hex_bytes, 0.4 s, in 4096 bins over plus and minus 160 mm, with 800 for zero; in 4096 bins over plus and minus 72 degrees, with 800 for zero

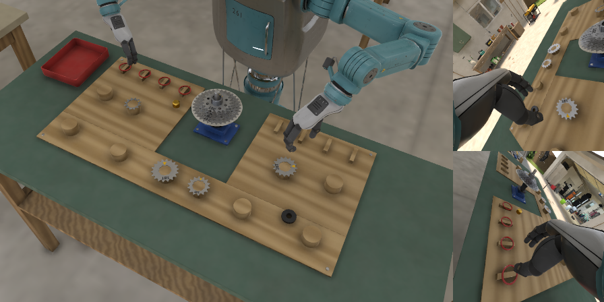R -311 877 1086, 1 100 -2, 44 -2 -90, 51, tips 15 14 125, 24 79 125, 6 80 125. L 200 771 642, 0 100 0, 85 0 53, 51, tips 15 -13 125, 24 -80 126, 6 -80 125. Base. Camera 960, 1 79 62, 100 -2 0

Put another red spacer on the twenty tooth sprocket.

7696AA9F18018037E477D80080080080080080080080080080080080080080080075A800800800800800800800800800800800800
